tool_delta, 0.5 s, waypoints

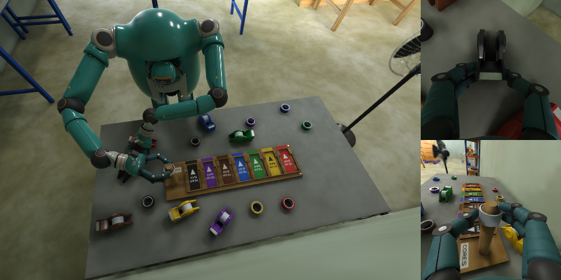R -147 694 271, 98 21 -7, -4 -19 -98, 36, tips 0 -29 145, 12 22 146, -12 26 146. L -329 843 373, -39 73 -55, -81 0 58, 38, tips 0 27 145, 12 -28 146, -12 -28 146. Base. Camera 879, 2 87 50, 100 -3 0

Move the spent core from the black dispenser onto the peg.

R399481524505474500485t500502499i500499500m500497500 L497500502500500500485t500476492i500520494m500519495 B500500500
